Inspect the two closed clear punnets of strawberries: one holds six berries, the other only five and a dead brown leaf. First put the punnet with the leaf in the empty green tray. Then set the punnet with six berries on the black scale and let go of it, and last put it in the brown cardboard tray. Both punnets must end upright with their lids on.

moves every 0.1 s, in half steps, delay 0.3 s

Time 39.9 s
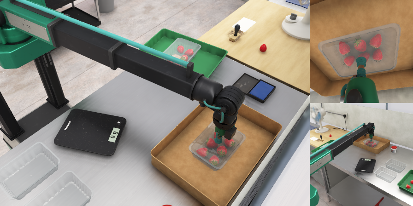C547 R553693389500600500565500576040e532645403

R500414500
R500414500
R500428500
R500448500
R500470500
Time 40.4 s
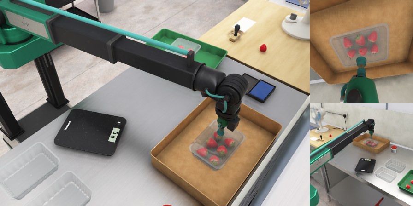C547 R553682389500600500565500576040e532633403

hold
hold
hold
hold
hold
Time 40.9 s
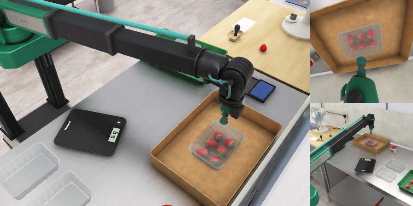C547 R553668389500600500565500576040e532623403

hold
hold
hold
hold
hold
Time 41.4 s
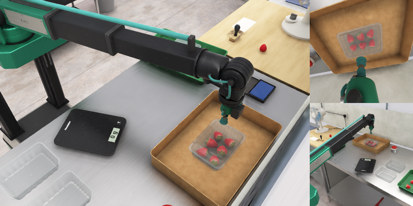C547 R553668389500600500565500576040e532623403

hold
hold
hold
hold
hold
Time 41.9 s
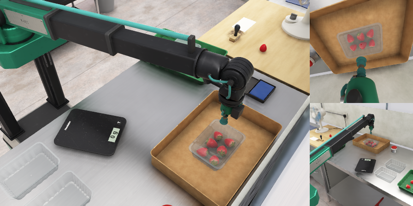C547 R553668389500600500565500576040e532623403

done
